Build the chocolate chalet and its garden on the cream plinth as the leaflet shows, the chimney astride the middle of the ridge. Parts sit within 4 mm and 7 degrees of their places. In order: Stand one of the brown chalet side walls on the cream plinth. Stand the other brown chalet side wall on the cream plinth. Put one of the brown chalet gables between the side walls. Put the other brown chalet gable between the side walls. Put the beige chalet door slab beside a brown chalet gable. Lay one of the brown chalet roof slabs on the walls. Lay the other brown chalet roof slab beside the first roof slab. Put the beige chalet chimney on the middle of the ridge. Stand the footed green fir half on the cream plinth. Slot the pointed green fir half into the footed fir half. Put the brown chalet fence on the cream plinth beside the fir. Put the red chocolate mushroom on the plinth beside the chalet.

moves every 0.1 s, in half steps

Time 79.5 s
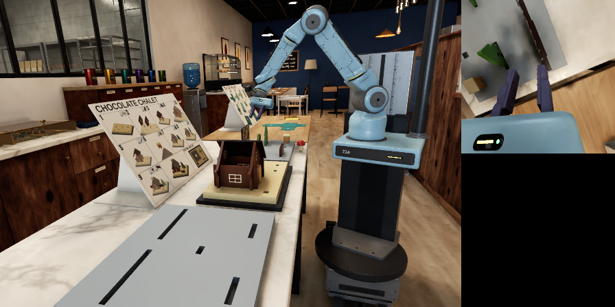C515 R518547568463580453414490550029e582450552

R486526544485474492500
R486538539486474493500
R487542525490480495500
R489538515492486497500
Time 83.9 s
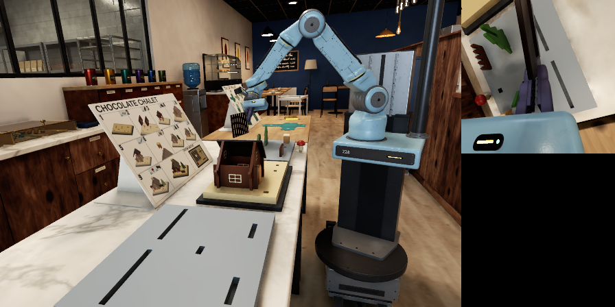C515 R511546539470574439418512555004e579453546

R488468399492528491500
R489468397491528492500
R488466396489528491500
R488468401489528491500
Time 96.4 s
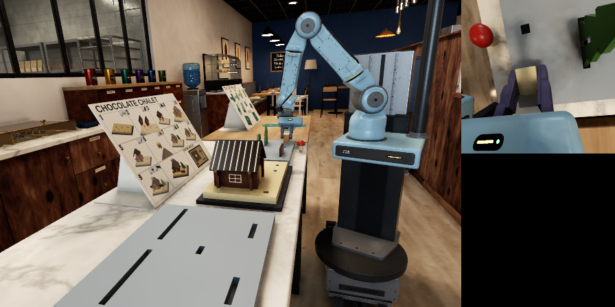C515 R552568547481576438405500530026e579453558

R487468474497500500500
R475464450494500502500
R465464430493500504500
R461468417491500502500
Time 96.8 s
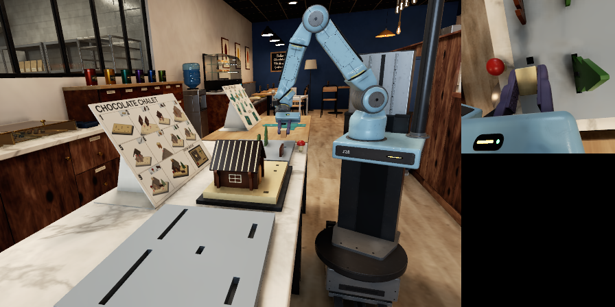C515 R546560535479573435405500530026e584448553

R457470412491500502500
R455470409491500502500
R455470406493500501500
R456472408494500502500
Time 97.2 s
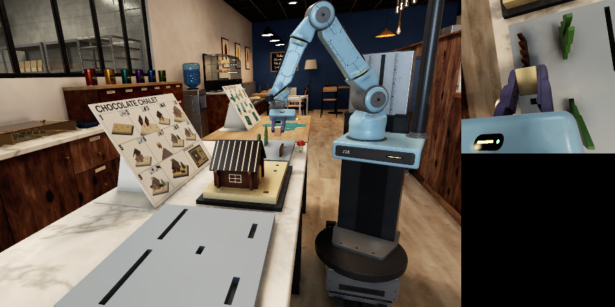C515 R536554515479569431405501530026e586447546

R456472408494500502500
R455472409494500502500
R456472411
R455472409
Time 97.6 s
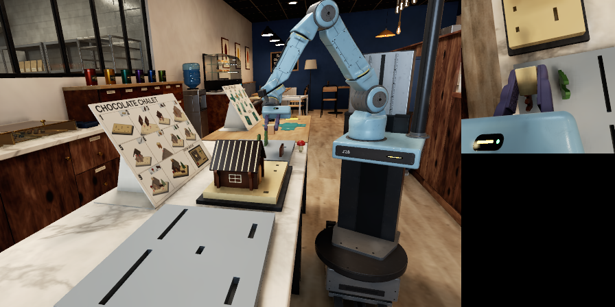C515 R526548494478567429405501530026e586448538

R455474409
R456474411
R456472408
R456474411503500500500
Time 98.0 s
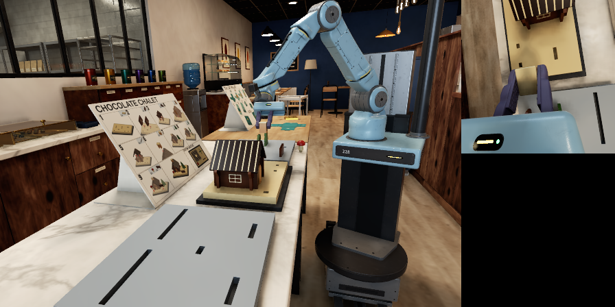C515 R517542474478567429405501530026e585451529

R453474411
R455472409504500499500
R455474409506500498500
R455474409507502499500
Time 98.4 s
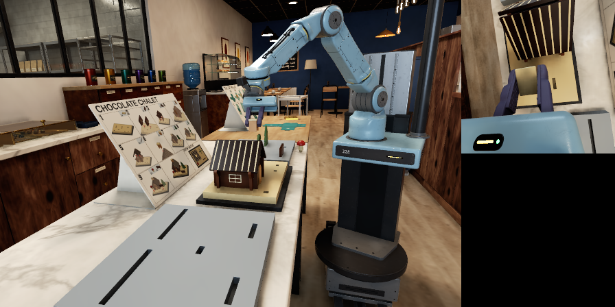C515 R507536455479570432405501530026e582457518

R455474409507502499500
R457474412507500499500
R458480417509500498500
R465488430
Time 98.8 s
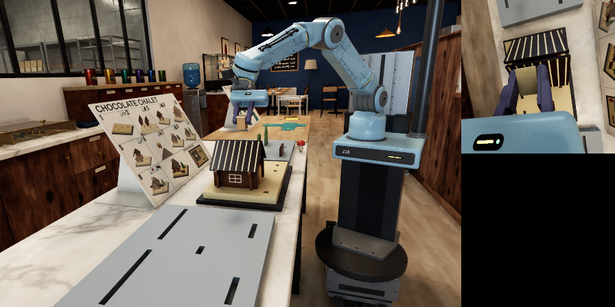C515 R498531436480574436405500530026e579469504

R473498449504500499500
R483502472
R492506485
R499504496
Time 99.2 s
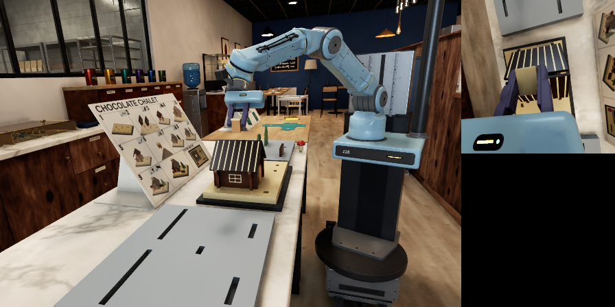C515 R495532430481575437405500530026e576477499

R500502500
hold
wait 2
R500504500
R501506501
